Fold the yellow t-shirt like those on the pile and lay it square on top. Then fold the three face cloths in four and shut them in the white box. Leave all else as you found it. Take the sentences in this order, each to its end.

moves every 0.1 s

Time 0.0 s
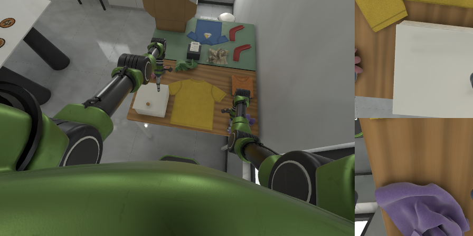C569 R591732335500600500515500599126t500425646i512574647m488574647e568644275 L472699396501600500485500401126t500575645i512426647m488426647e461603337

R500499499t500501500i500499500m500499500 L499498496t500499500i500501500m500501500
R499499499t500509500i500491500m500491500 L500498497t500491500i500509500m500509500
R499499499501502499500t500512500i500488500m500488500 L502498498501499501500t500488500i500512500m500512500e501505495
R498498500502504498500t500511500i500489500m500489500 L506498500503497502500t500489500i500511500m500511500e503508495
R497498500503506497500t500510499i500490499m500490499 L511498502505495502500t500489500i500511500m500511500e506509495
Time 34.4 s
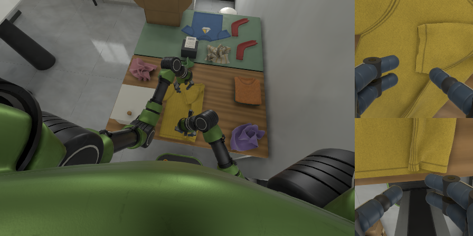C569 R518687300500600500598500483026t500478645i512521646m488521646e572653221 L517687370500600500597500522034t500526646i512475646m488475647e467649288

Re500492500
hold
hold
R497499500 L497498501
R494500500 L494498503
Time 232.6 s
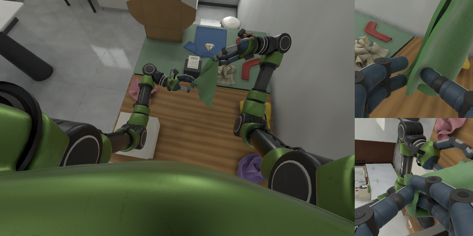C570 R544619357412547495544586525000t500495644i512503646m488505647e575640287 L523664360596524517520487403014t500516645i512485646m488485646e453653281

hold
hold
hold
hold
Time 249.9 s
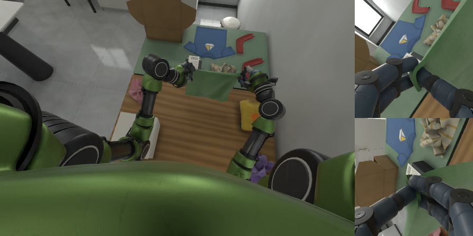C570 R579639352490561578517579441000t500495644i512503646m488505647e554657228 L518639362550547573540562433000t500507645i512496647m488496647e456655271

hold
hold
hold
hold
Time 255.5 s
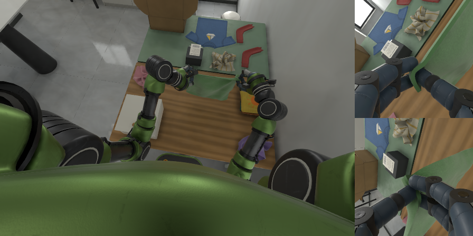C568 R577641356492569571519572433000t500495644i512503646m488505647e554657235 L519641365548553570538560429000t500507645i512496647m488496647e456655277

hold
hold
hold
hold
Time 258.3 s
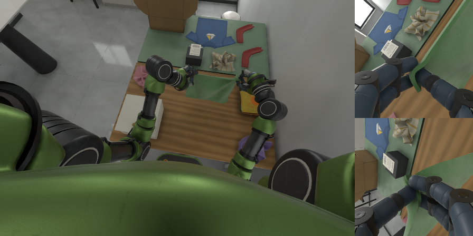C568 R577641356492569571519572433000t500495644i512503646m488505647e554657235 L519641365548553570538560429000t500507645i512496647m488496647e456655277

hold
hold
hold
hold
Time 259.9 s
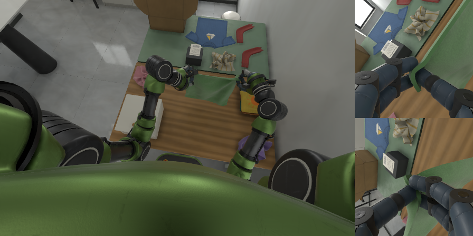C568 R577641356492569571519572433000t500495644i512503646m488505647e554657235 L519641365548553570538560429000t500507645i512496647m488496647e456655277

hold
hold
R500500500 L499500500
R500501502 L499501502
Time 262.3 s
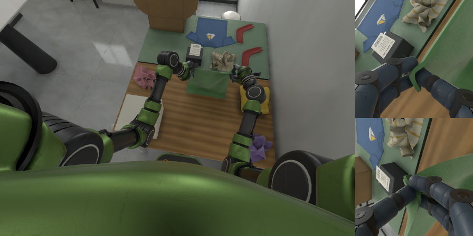C568 R581667385491570571519571432000t500495644i512503646m488505647e561657253 L523667394546558568536558427000t500507645i512496647m488496647e461651292

R503516516499500500500 L502516516499500501500
R502516516 L502516516499500501500
R502516516 L502516516499500501500
R502517516 L502516516499500501500
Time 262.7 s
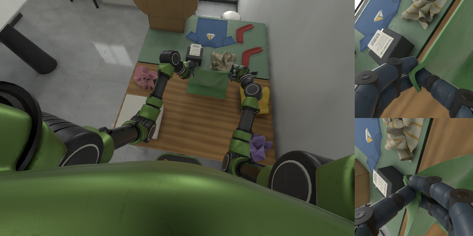C568 R582673391491571570519570431000t500495644i512503646m488505647e562656258 L524673400545559567535557426000t500507645i512496647m488496647e462649296

R503517515499500500500 L502517515498500501500
R503516515 L502516515
R502514513499500499500 L501514513
R501511511 L501511511499500501500
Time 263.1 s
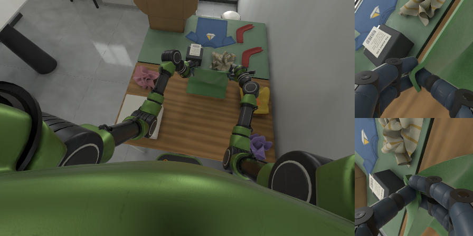C568 R583679397491572569519569431000t500495644i512503646m488505647e564655263 L525679406544561566535556425000t500507645i512496647m488496647e464646301

R501508507 L500508507
R500505504 L500504504
L499502501
hold
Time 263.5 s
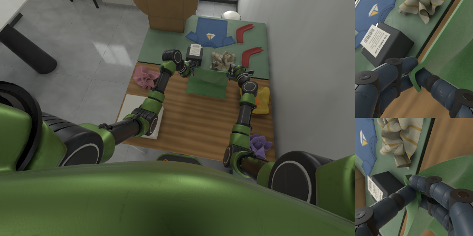C568 R583681398492572569519569431000t500495644i512503646m488505647e564654265 L525681408544562565534556424000t500507645i512496647m488496647e464645303

hold
hold
R500500501 L500500501
R501500503 L501501503
R502502506 L502502507
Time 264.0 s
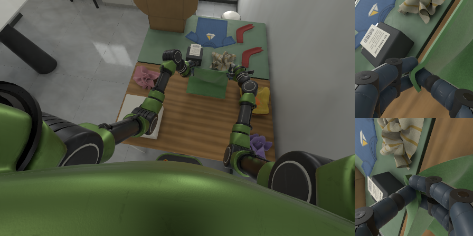C568 R583681399492572569519569431000t500495644i512503646m488505647e565654266 L525681409544562565534556424000t500507645i512496647m488496647e465645304

R503504508 L502503511
R503507509 L503506513
R503509509 L503509513
R502511507 L502512510
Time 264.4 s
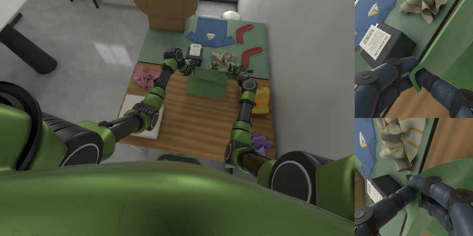C568 R584684403492572569519569431000t500495644i512503646m488505647e566653269 L527684413544562565534556424000t500507645i512496647m488496647e466642308

R501513504 L501513506
R500514499499500500500 L499515500499500500500
R499515495498500500500 L499515495499500501500
R498515491 L498514491499500501500
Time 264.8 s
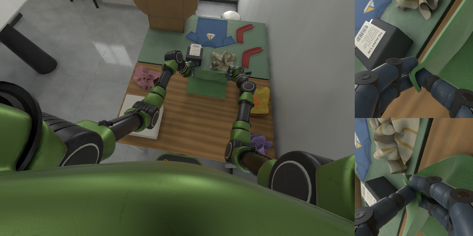C568 R584690403492573568519568430000t500495644i512503646m488505647e566653270 L527690413544562565534555424000t500507645i512496647m488496647e466641309

R498513488498500500500 L497513487499500501500
R498511485 L497511484
R497509483 L496510482499500501500
R497509482499500500500 L497509482499500501500
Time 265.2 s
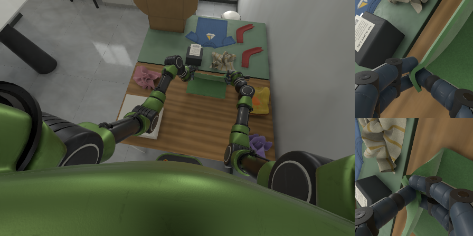C568 R584694398492573567519567429000t500495644i512503646m488505647e565654266 L526694408543564564534555423000t500507645i512496647m488496647e466644305

R497509482 L496509483
R497511483498500499500 L497509484499500501500
R497511484 L497511484498500501500
R498511484 L497511484
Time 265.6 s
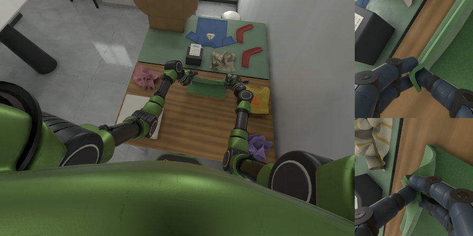C568 R583698392492575566520566428000t500495644i512503646m488505647e564655262 L525698403542565563533554422000t500507645i512496647m488496647e464646301

R498511484499500500500 L496511484498500501500
R498511485 L496511485
R497512485499500500500 L497511485499500501500
R498512486499500500500 L497512485499500501500
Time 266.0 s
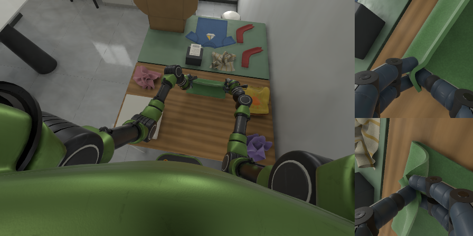C568 R582702387492575565520565427000t500495644i512503646m488505647e562656258 L524702398541567562532553422000t500507645i512496647m488496647e463648297

R498512485 L497512486
R498510487499500500500 L498511488499500501500
R498508489499500500500 L498509489
R499506493 L498506492499500500500
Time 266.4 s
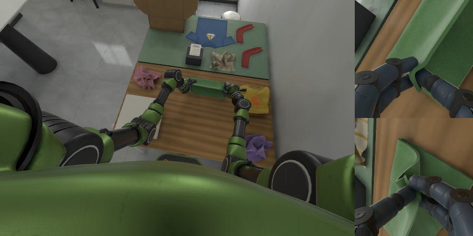C568 R581706383492576564520565426000t500495644i512503646m488505647e561657254 L524706394541568561532552421000t500507645i512496647m488496647e462650294

R499504495499500500500 L498503495
hold
L499501499
hold
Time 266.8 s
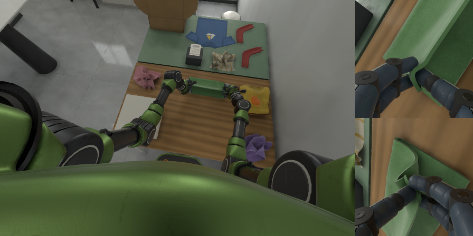C568 R581707382492577564520564426000t500495644i512503646m488505647e561657254 L524707393541568561532552421000t500507645i512496647m488496647e462650293

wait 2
R500500498 L499500498
R500502497 L499501497
R499504494 L498504494
R499507491 L498507492
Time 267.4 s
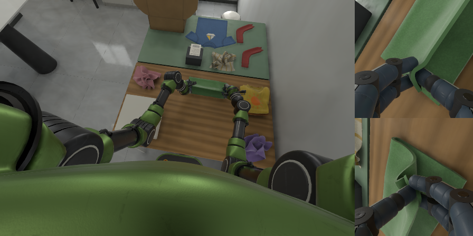C568 R581708381492577564520564426000t500495644i512503646m488505647e561657253 L523708392541568561532552421000t500507645i512496647m488496647e462650293

R499510488 L497510489499500501500
R499512486 L497512487
R499512486 L497512487
R499510488 L497510489
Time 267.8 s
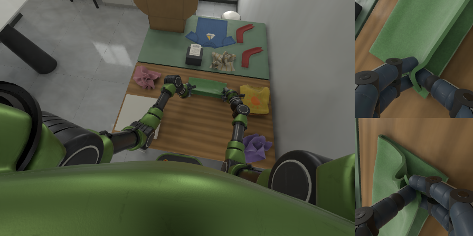C568 R581712377492577564520564426000t500495644i512503646m488505647e560657250 L523712388540569560532551420000t500507645i512496647m488496647e461651290

R499507492 L497507492
R499504495 L498504495
R500502497
hold
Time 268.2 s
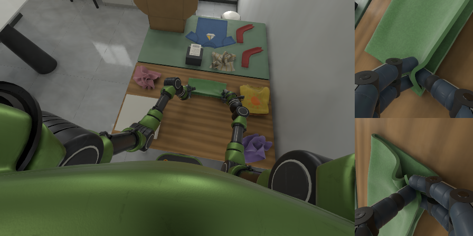C568 R581714376492577564520564426000t500495644i512503646m488505647e560657249 L523714387540569560532551420000t500507645i512496647m488496647e461652288

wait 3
Rt500527483i500478487m500476486 Lt500470481i500524486m500524486
Rt500514491i500490493m500488492 Lt500484490i500511492m500512492
R500498499t500494499i500508499m500506498 Lt500504498i500493498m500494498
Rt500484502i500516501m500515500 Lt500514500i500484499m500485499
Rt500482502i500517501m500516500 Lt500516501i500483500m500484500
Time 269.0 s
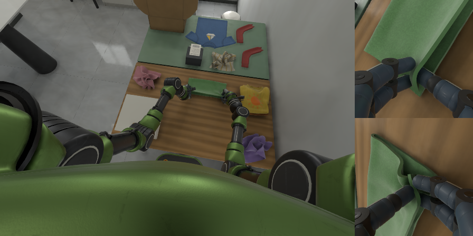C568 R581714375492577564520564426002t500490643i512510645m488510646e559657249 L522714386540569560532551420002t500510644i512491645m488491646e461652288

Rt500485502i500513501m500513500 Lt500514502i500486501m500486501
Rt500494501i500505500m500505500 Lt500505501i500495501m500494501
Rt500499500 Lm500499500
Rt500502500i500499500 L499498499t500499500
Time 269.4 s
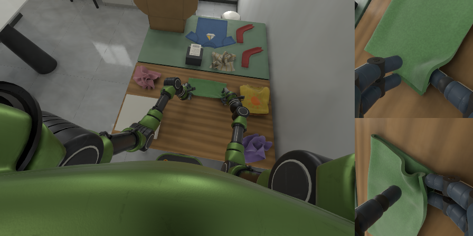C568 R581714375492577564520564426027t500477646i512521646m488521646e560657249 L522714387540569560532551420026t500522646i512479647m488479647e460652288

R500498499m500499500 L499497499t500499500i500501500
R500496499 L499496499m500501500
R499495499 L500496499
R499496499 L500496499
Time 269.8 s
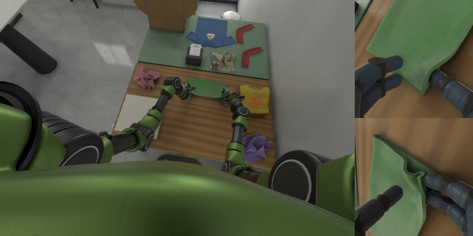C568 R581713375492577564520564426024t500479645i512520646m488520646e559657249 L522713386540569560532551420025t500521646i512480647m488480646e460652288

R499497499 L500496498
R500497498 L499497498
R500497496 L498497497
R500496493 L496497495
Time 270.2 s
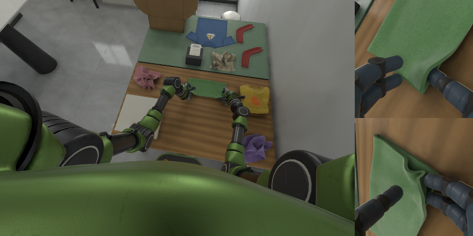C568 R581712375492577564520564426024t500479645i512520646m488520646e559657248 L522712386540569560532551420025t500521646i512480647m488480647e460652287

R501495489 L494495491
R501493486 L492493487
R501492484 L491492486
R500492484 L492492486
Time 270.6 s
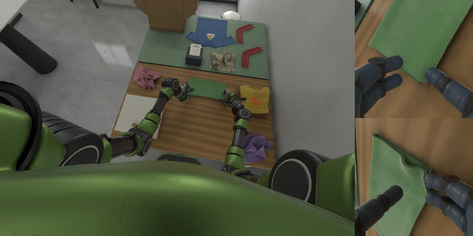C568 R581710370492577564520564426024t500479645i512520646m488520646e558657244 L519710382540569560532551420025t500521646i512480647m488480647e458654283

R501494488 L494494490
R500496492 L496496493
R500498496
hold
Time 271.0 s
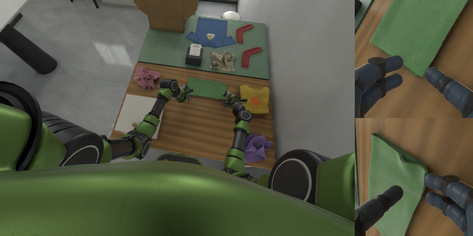C568 R581709368492577564520564426024t500479645i512520646m488520646e557657242 L518709380540569560532551420025t500521646i512480647m488480647e457655281

hold
hold
R500498500500499499500t500496500i500504500m500504500 L498498499499500500500t500503500i500497500m500497500
R500497501499498499500 L497496499499499499500
R501496502498496498500 L494491500499496498500i500498500
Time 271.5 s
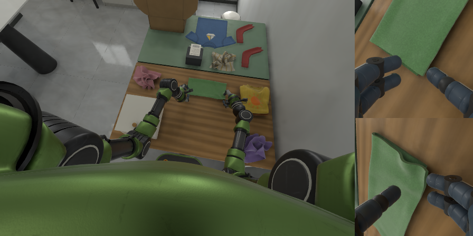C568 R582708368492577563521563426030t500476645i512523646m488523646e557657242 L518708380540569560532550420029t500524646i512477647m488478647e457655281

R501494503497493496500 L492487501499494497500
R502493505496490495500 L488482503498491496500
R502491507495488493500 L485479504497490495500
R502492507494487493500 L482477504497488495500
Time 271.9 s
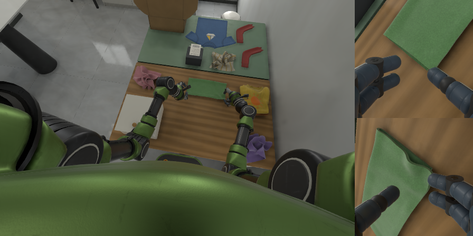C568 R582706370490581558534558426032t500475645i512524646m488524646e558657246 L513702381537569562543546423030t500524646i512477647m488477647e455655279

R503492507494487493500 L482477505497488495500
R503494507494486493500 L481478505497488495500
R503494508494486493500 L481480506497488494500
R502495508494486492500 L480481506498488494500
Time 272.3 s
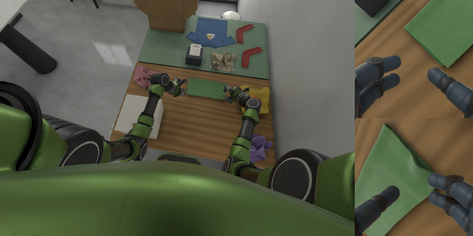C568 R583704373488586550551549429032t500475645i512524646m488524646e562657253 L507695383532569564557540428030t500524646i512477647m488477647e454656277

R501495508493486492500 L479482507498488494500
R501496508493486492500 L479483507498488494500
R501496509494486493500 L478484508498488494500
R501498509494486494500 L478486508498488494500
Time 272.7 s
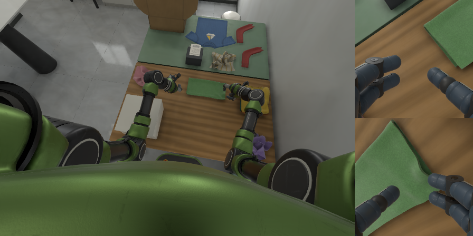C568 R584704375488590541567538436032t500475645i512524646m488524646e566655261 L499689386528569567570533437030t500524646i512477647m488477647e452656276

R501499509494486495500 L477485509498488494500
R501500509494486495500 L477486509498488494500
R501500510494485495500 L477486510499488494500
R501501510493485495500 L476487511499488493500
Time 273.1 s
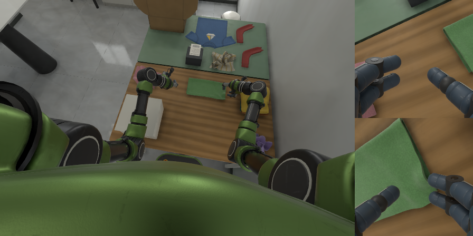C568 R584704379488594532579529447032t500475645i512524646m488524646e570652271 L491684390523569569581526447030t500524646i512477647m488477647e451656276

R501502510493485495500 L475487511499488493500
R501504510493485496500 L475488512498488494500
R501505510494485496500 L474488513498488494500
R501506511494485496500 L474489514499489494500
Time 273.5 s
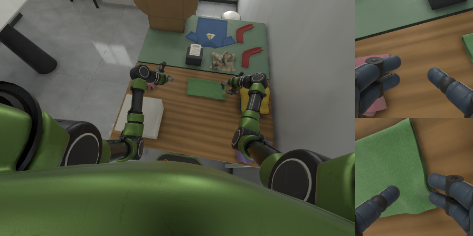C568 R585706382488597522589521460032t500475645i512524646m488524646e574647282 L482680395518569570589518459030t500524646i512477647m488477647e450656277

R501508510494485495500 L473489514499489494500
R501509509494486495500 L473491514499488494500
R501511508494486496500 L473491514498488494500
R500516506496489497500 L476493513498489494500
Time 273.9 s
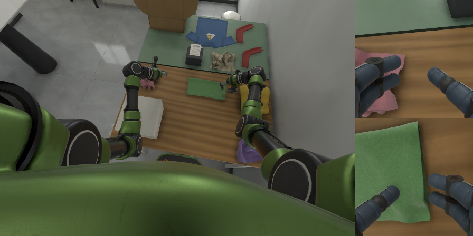C568 R585710386490599513596513475032t500475645i512524646m488524646e577640293 L472677400514569571595510471030t500524646i512477647m488477647e448655280

R499521505497492498500 L479494511499492495500
R498520502498495499500 L486497507500494497500
R499514501499497499500 L490498504500496498500
R499507499
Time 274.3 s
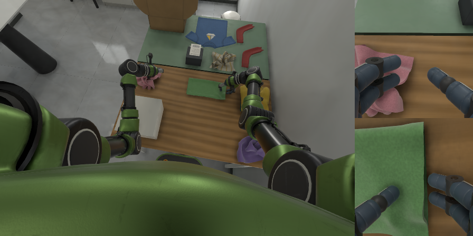C568 R585717387490599510598511481032t500475645i512524646m488524646e579634301 L467676403512569571597506478030t500524646i512477647m488477647e447655282

hold
hold
hold
R498500499t500504500i500496500m500497501 L500499500
R497500500t500505500i500495500m500496501
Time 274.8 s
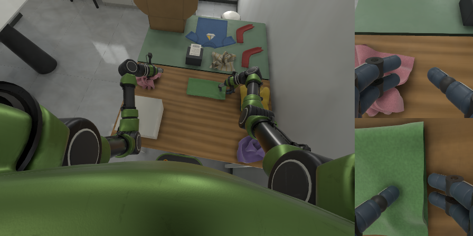C568 R585717387491599510598511481032t500475645i512524646m488524646e579634301 L467676403511569571597506478030t500524646i512477647m488477647e447655282

R496500500
R495500500t500505500i500495500m500495500
R495501499t500505500i500495500m500495500
R495500499t500505500i500495500m500495500
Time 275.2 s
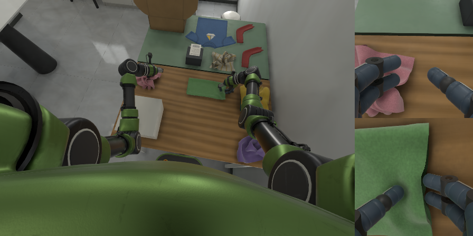C568 R584717387491599510598511481021t500481645i512518647m488519647e578634302 L467676403511569571597506478030t500524646i512477647m488477647e447655282

R495500499t500505500i500495500m500495500
R495500500t500505500i500495500m500495500
Rt500505500i500495500m500495500
R498500499t500505500i500495500m500495500
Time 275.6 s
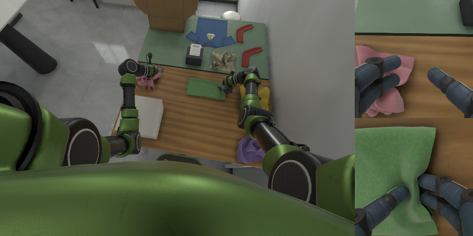C568 R582717388491599510598511481010t500487645i512513647m488514647e578634301 L467676403511569571597506478030t500524646i512477647m488477647e447655282

Rt500505500i500494500m500494500
Rt500505500i500494500m500494500
Rt500501499i500493499m500494499
R500500499500500500500t500500499i500493499m500493499
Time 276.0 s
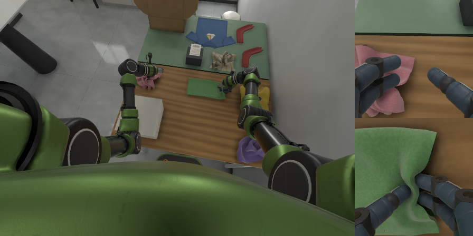C568 R582717388491599510598511481005t500488646i512509648m488510648e578634301 L467676403511569571597506478030t500524646i512477647m488477647e448655282

Ri500492499m500492499
Ri500492499
Rt500501500m500493499
Rt500507497i500492496m500493497
Rt500520491i500483491m500484492
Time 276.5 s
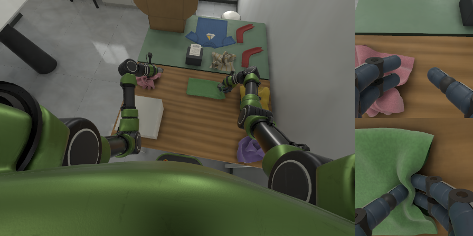C568 R582717388490599510598511482002t500486646i512504648m488505647e578634302 L467676403511569571597506478030t500524646i512477647m488477647e447655282

Rt500531482i500475485m500476486
R499498498t500533480i500473484m500474484
R498495498i500474484m500475485
R496489499501500500500
R493484500
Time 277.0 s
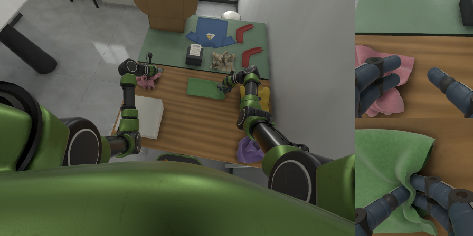C568 R582715387491599510598511481000t500488645i512503647m488504647e577635300 L467676403511569571597506478030t500524646i512477647m488477647e447655282

R490477500502500500500
R486473501502500499500
R482471502504500498500
R479471503505500496500
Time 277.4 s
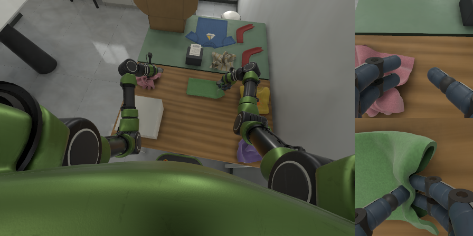C568 R577707388492599513598511482000t500488645i512503647m488504646e574639296 L467676403511569571597506478030t500524646i512477647m488477647e447655282

R476473503505499495500
R475475503505499494500
R475479503505500493500
R476483503504500491500
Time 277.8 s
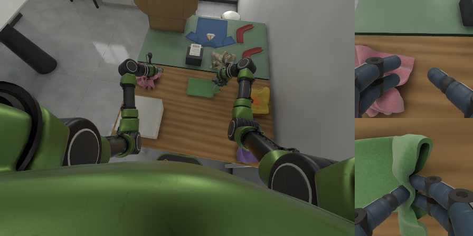C568 R569698390499598519598505483000t500488645i512503647m488504646e568643291 L467676403511569571597506478030t500524646i512477647m488477647e447655282

R476486503504500490500
R477489503503500489500t500531482
R478491502502500489500
R479492503502500489500
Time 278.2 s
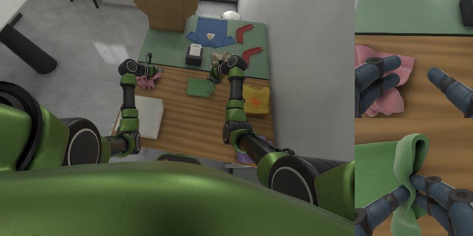C568 R561694391511597523598492483000t500488645i512503647m488504647e563645290 L467676403511569571597506478030t500524646i512477647m488477647e447655282

R482494502502500490500
R485496501502501491500
R490498500
R494499499501500496500
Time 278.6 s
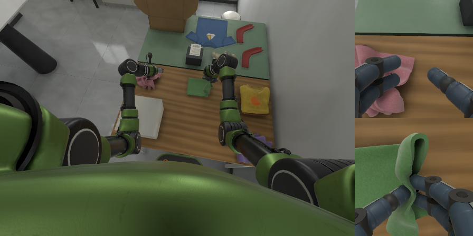C568 R556693392522594524597482482000t500488645i512503647m488504647e559645289 L467676403511569571597506478030t500524646i512477647m488477647e448655282

hold
R499499499
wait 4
R501499499
hold
hold
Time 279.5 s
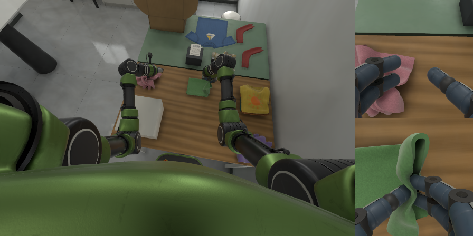C568 R555692392524594525596480482000t500488645i512503647m488504647e558645289 L467676403511569571597506478030t500524646i512477647m488477647e448655282

hold
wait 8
R498500499500500499500
R496500500
R490500501500501497500
